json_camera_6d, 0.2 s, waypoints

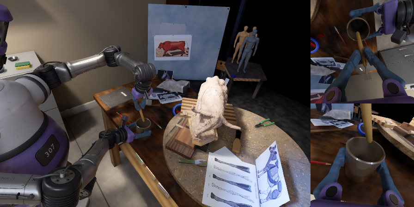R -65 129 945, 72 -16 68, 65 48 -59, 79. L -74 14 883, -16 67 72, -81 34 -49, 10. Camera 736, 4 -80 -60
{"right": {"position": [-0.065, 0.129, 0.945], "rotation": [0.229, -0.865, -0.447, 0.654, 0.477, -0.587], "gripper": 0.079}, "left": {"position": [-0.074, 0.014, 0.883], "rotation": [0.571, 0.661, -0.487, -0.805, 0.337, -0.488], "gripper": 0.010}}

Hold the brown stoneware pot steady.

{"right": {"position": [-0.065, 0.129, 0.945], "rotation": [0.231, -0.865, -0.445, 0.654, 0.477, -0.587], "gripper": 0.069}, "left": {"position": [-0.071, 0.035, 0.892], "rotation": [0.561, 0.700, -0.442, -0.805, 0.338, -0.487], "gripper": 0.006}}
